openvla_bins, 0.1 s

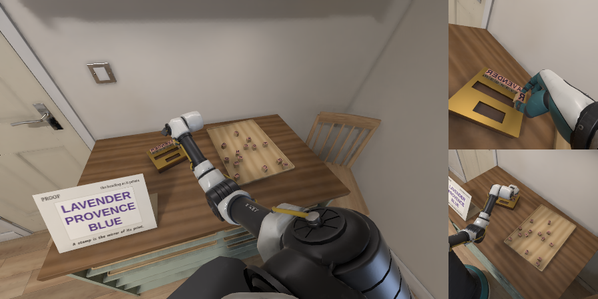R -237 -44 804, -21 64 74, -61 -67 41, 9, tips 15 30 124, 15 64 125, 7 45 62, -10 43 56, -22 42 51. Base. Head -40 42. Camera 1470, 2 -72 -69

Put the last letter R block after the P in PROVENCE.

128 128 128 128 127 128 0 128 128 128 128 128 128 128 128 128 128 128 128 128 128 128 128 128 128 128 128
